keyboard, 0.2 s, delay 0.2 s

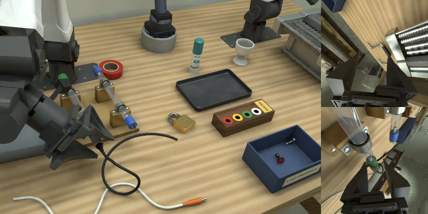R -59 538 493, 79 60 -15, 61 -72 32, 45. L 489 431 758, 19 88 -44, 34 36 87, 75. Camera 595, 7 66 75, 100 -10 0

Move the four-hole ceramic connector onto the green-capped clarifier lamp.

R> a15 r17 w2 k1 j1 z7
